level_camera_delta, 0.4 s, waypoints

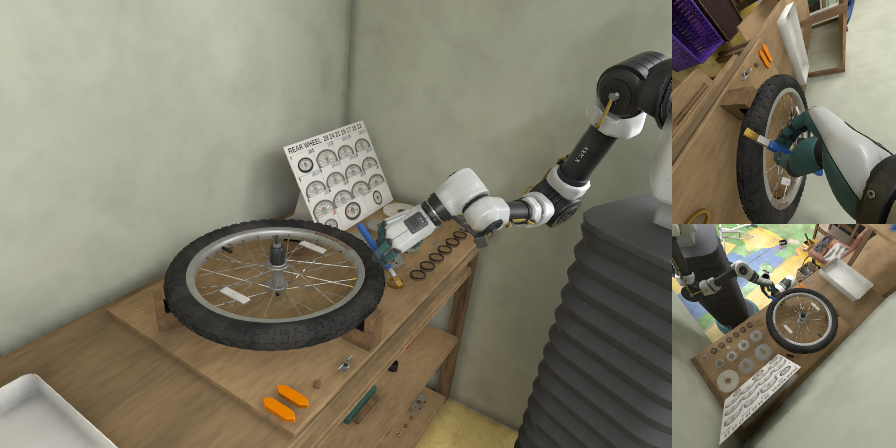R 129 526 886, -39 82 42, -74 0 -67, 8, tips 15 35 124, 23 58 125, 6 59 125, -10 43 56, -22 42 51. Base. Camera 1477, 2 45 89, 100 -4 0

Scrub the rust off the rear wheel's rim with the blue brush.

R500500500500500500492t505526489i498485494m500489495r500500500l501499501 B501500498
